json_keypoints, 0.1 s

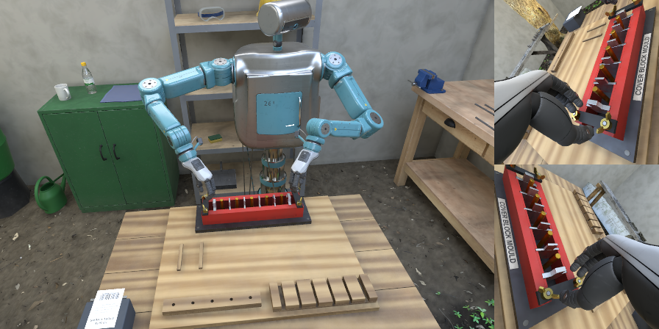R 477 -325 992, 0 -1 -100, 78 62 0, 36, tips 15 22 124, 21 72 125, 4 73 125. L 471 19 993, 0 0 -100, -77 63 0, 36, tips 15 -21 124, 21 -72 125, 4 -72 125. Base. Camera 1386 -223 1716, -83 5 -56, 8 100 -3
{"right": {"points": [476.2, -324.0, 1111.6, 454.7, -342.2, 991.6, 498.4, -307.5, 991.5], "thumb": [14.9, 21.6, 124.2], "index": [21.2, 72.3, 125.3], "middle": [3.9, 72.5, 125.5]}, "left": {"points": [471.0, 18.8, 1112.6, 449.8, 36.6, 992.5, 493.0, 1.1, 992.7], "thumb": [15.3, -21.3, 124.0], "index": [20.8, -72.2, 125.5], "middle": [4.2, -72.2, 125.1]}, "base": [0.0, 0.0, 0.000]}

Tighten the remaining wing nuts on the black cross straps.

{"right": {"points": [489.6, -324.2, 1110.4, 471.1, -345.9, 990.5, 508.7, -304.2, 990.3], "thumb": [14.3, 21.3, 124.6], "index": [21.4, 72.9, 125.3], "middle": [3.9, 72.7, 125.6]}, "left": {"points": [479.3, 19.5, 1112.9, 455.2, 33.8, 992.9, 504.0, 5.5, 993.0], "thumb": [15.4, -21.0, 124.5], "index": [20.7, -72.4, 125.4], "middle": [4.2, -72.3, 125.1]}, "base": [-0.1, 0.2, 0.000]}
